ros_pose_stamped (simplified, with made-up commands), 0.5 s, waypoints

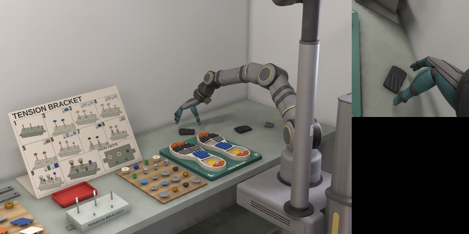R 653 -14 43, 0 0 -100, 79 61 0, 81, tips 12 -9 104, 18 88 105, 4 88 105. Base. Camera -843 1229 844, 73 -57 -37, -63 -78 -4
pose: {position: {x: 0.6529, y: -0.0138, z: 0.0426}, orientation: {x: 0.441, y: 0.898, z: 0.001, w: 0.001}}
gripper: {position: 0.0806}
thumb: {thumb_x: 0.0123, thumb_y: -0.0087, thumb_z: 0.1038}
index: {index_x: 0.0178, index_y: 0.0876, index_z: 0.1048}
middle: {middle_x: 0.0037, middle_y: 0.0880, middle_z: 0.1053}
base: {forward: 0.0000, left: 0.0000, turn_left: 0.000}

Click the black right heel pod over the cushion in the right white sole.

pose: {position: {x: 0.6468, y: -0.0006, z: 0.0121}, orientation: {x: 0.435, y: 0.900, z: 0.001, w: 0.001}}
thumb: {thumb_x: 0.0124, thumb_y: -0.0088, thumb_z: 0.1038}
index: {index_x: 0.0178, index_y: 0.0874, index_z: 0.1045}
middle: {middle_x: 0.0038, middle_y: 0.0882, middle_z: 0.1053}
base: {forward: -0.0001, left: -0.0008, turn_left: 0.000}
